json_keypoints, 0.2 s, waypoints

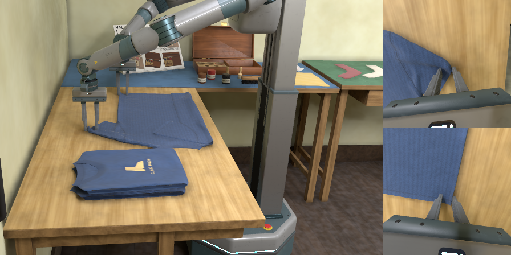R 611 -236 14, -1 0 -100, 100 -1 -1, 31. L 746 237 14, -1 0 -100, 100 -1 -1, 33. Base. Camera 638 1971 710, -16 -91 -37, -99 15 5
{"right": {"points": [611.2, -236.4, 134.3, 585.3, -236.1, 14.5, 635.8, -236.5, 14.2]}, "left": {"points": [746.4, 237.3, 134.3, 771.9, 236.9, 14.1, 719.2, 237.5, 14.5]}, "base": [0.0, 0.0, 0.000]}

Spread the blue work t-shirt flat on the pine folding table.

{"right": {"points": [607.1, -236.4, 132.2, 582.6, -235.8, 12.3, 631.2, -236.2, 12.2]}, "left": {"points": [742.6, 237.3, 131.9, 767.5, 237.1, 11.8, 716.7, 237.7, 12.0]}, "base": [-0.1, 0.1, 0.000]}
